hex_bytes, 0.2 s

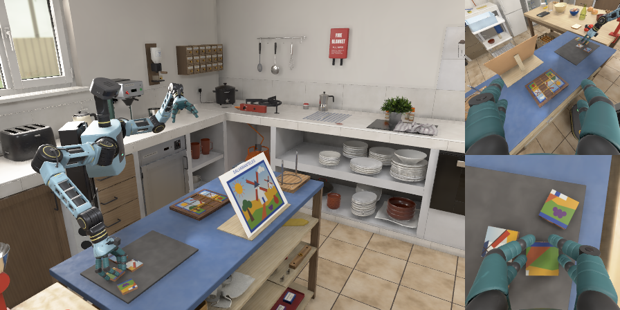R -448 813 1071, 37 91 -17, -41 0 -91, 18, tips 19 -18 130, 19 16 129, -19 33 131, -19 -34 131. L -274 412 1884, 30 58 -76, -95 13 -27, 112, tips 19 66 131, 19 -66 131, -19 -66 131, -19 66 131. Base. Camera 848, -1 32 95, 100 2 0

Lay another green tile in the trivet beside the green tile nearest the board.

8238027AF800800800E76800800800800800800800800800800800800800800800800800800000800800800800800800800800800800800800800800800
